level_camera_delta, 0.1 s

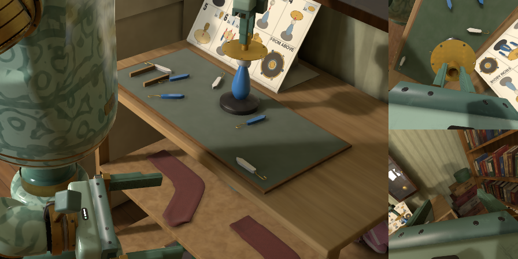R -18 572 635, 95 7 29, 27 25 -93, 110. L 166 708 1487, 0 100 -1, 44 1 90, 29. Base. Camera 1656, 2 56 83, 100 -4 0

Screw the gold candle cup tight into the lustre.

R500500500 L499503500500557499490 B500500500
